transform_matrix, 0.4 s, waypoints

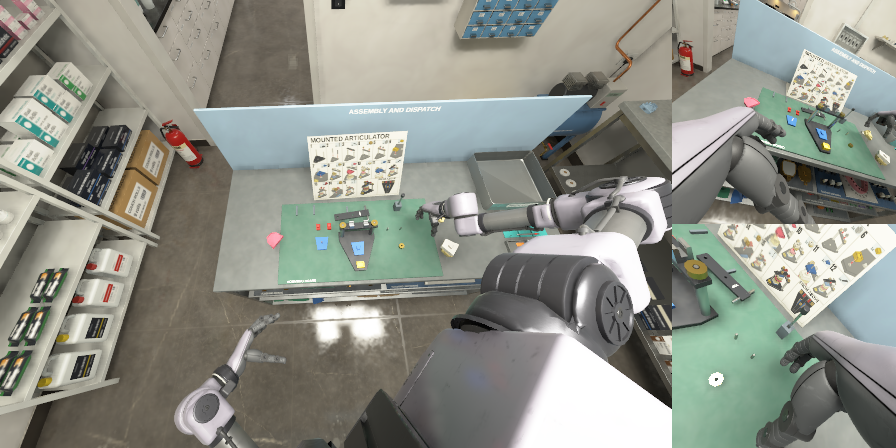R 174 -557 139, -27 17 -95, 82 -48 -32, 83, tips 15 -2 125, 25 96 126, 5 95 126, -11 40 66, -27 38 59. L 298 93 244, -50 -67 -55, -86 47 21, 96, tips 15 12 123, 26 -105 124, 5 -106 125, -16 -106 122, -40 -102 103. Base. Head -48 66. Camera 200 -44 962, 27 -30 -91, -74 -67 0
right matrix: 0.505 0.818 -0.275 0.174 0.863 -0.476 0.168 -0.557 0.007 -0.322 -0.947 0.139; gripper: 0.083; thumb: 0.015 -0.002 0.125; index: 0.025 0.096 0.126; middle: 0.005 0.095 0.126; ring: -0.011 0.040 0.066; little: -0.027 0.038 0.059
left matrix: -0.118 -0.857 -0.501 0.298 -0.577 0.471 -0.668 0.093 0.808 0.210 -0.550 0.244; gripper: 0.096; thumb: 0.015 0.012 0.123; index: 0.026 -0.105 0.124; middle: 0.005 -0.106 0.125; ring: -0.016 -0.106 0.122; little: -0.040 -0.102 0.103
base: 0.000 0.000 0.000
head: -0.837 1.152

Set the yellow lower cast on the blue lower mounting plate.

right matrix: 0.877 0.477 -0.055 0.164 0.480 -0.867 0.132 -0.660 0.015 -0.142 -0.990 0.115; index: 0.025 0.095 0.126; ring: -0.012 0.040 0.065
left matrix: -0.118 -0.857 -0.502 0.298 -0.577 0.471 -0.667 0.093 0.808 0.211 -0.550 0.244
